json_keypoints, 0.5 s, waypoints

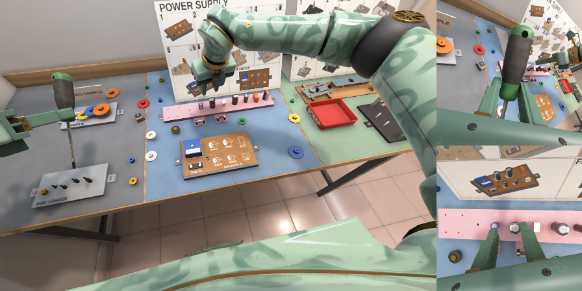R 609 -83 95, 33 8 -94, 22 -97 -1, 33. L 478 254 192, 64 -64 -44, -45 -76 47, 26. Base. Head -12 58. Camera 165 -15 463, 52 -11 -85, -21 -98 0
{"right": {"points": [569.7, -93.3, 208.1, 603.1, -57.5, 95.4, 614.9, -108.8, 94.9]}, "left": {"points": [401.3, 330.2, 243.8, 467.3, 236.0, 202.3, 488.0, 271.5, 180.7]}, "base": [0.0, 0.0, 0.000], "head": [-0.214, 1.008]}

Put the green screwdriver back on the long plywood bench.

{"right": {"points": [571.3, -99.8, 184.6, 605.6, -63.6, 72.3, 618.8, -114.5, 72.2]}, "left": {"points": [415.0, 332.7, 264.7, 485.1, 263.0, 195.8, 487.5, 279.4, 184.6]}}
